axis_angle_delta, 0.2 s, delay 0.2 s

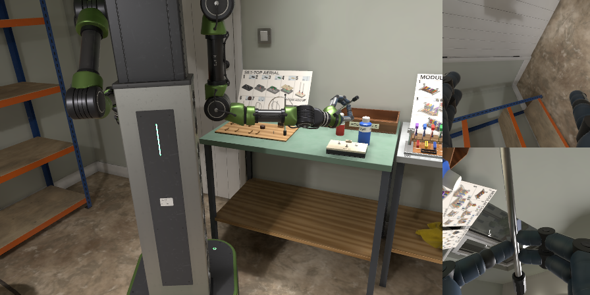R 166 -742 961, 61 -74 28, 36 58 73, 2, tips 0 -11 129, 12 9 130, -12 9 130. L 315 222 881, 87 0 -50, -50 0 -87, 126, tips 0 75 145, 12 -74 147, -12 -74 147. Base. Camera -1258 -238 1367, 93 3 -37, 1 -100 -6

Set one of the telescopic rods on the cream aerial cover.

right position: -0.6 -2.1 -0.8; rotation: 0.34 -0.94 0.00 41.3; gripper: 0.0; thumb: 0.0 0.7 -0.5; index: 0.0 -0.6 -0.3; middle: 0.0 -0.6 -0.3
left position: 0.0 0.0 0.0; thumb: 0.0 0.0 0.0; index: 0.0 0.0 0.0; middle: 0.0 0.0 0.0
base: 0.0 0.0 0.0
